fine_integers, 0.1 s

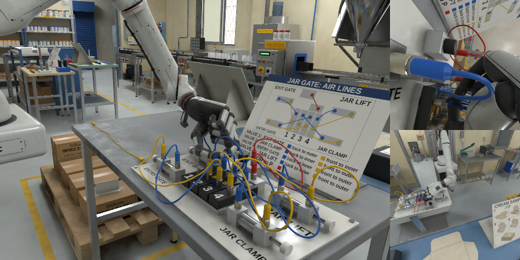R 540 -310 81, -61 -58 -54, 67 -74 6, 0, tips 24 52 155, 26 78 157, 9 64 89, -14 61 80, -31 60 72. Base. Camera -2 -849 390, 63 72 -29, 76 -65 2
54000,-30994,8115,23101,8434,-12327,0,2418,5174,15493,2626,7804,15716,949,6431,8876,-1440,6143,7955,-3142,5984,7201,0,0,0

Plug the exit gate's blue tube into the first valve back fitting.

53851,-30801,7161,23112,8436,-12339,40,2811,7538,14192,3098,5495,14254,950,6429,8887,-1458,6158,7963,-3082,6031,7131,0,2,2
